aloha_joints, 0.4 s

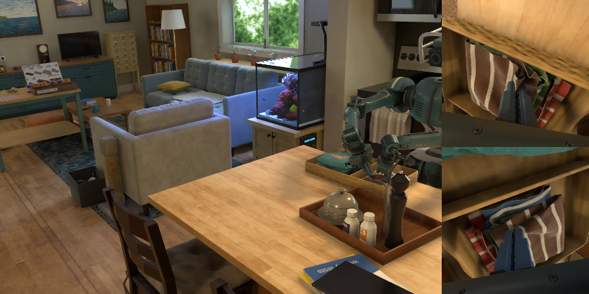R joints 86 9 -94 44 114 -97 -54, 530 -59 61, -40 21 -89, -91 -3 40, 2. L joints 83 7 -87 47 109 -96 -46, 520 25 59, -39 -22 -90, 92 2 -40, 3. Torso joints 457. Base. Camera 2132 935 843, -58 -74 -33, -78 63 -5
[1.449, 0.121, -1.526, 0.813, 1.894, -1.673, -0.804, 0.03, 1.497, 0.159, -1.635, 0.775, 1.988, -1.684, -0.942, 0.02, 0.457, 0.000, 0.000, 0.000]

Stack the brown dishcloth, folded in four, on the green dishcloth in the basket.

[1.447, 0.104, -1.527, 0.774, 1.892, -1.680, -0.825, 0.00, 1.493, 0.139, -1.636, 0.731, 1.985, -1.693, -0.964, 0.00, 0.457, 0.000, 0.000, 0.000]
